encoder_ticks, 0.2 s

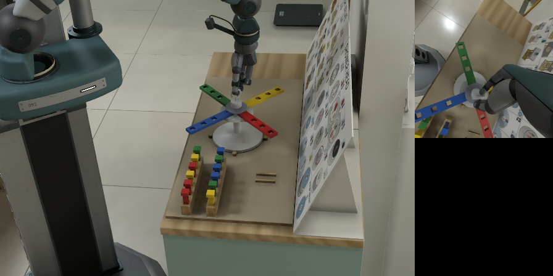R joints -77 45 93 43 -53, 187 480 161, 39 -47 -79, -52 60 -61, 7, tips 14 31 125, 16 62 125, 7 44 75. Torso joints 734. Base. Camera 1473 -173 1061, -74 32 -59, 44 90 -6
1170,2556,3108,2536,1446,7,14,31,125,16,62,125,7,44,75,734,0,0,2048

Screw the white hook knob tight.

1193,2561,3097,2535,1752,5,16,32,125,16,61,125,7,44,75,734,0,0,2048
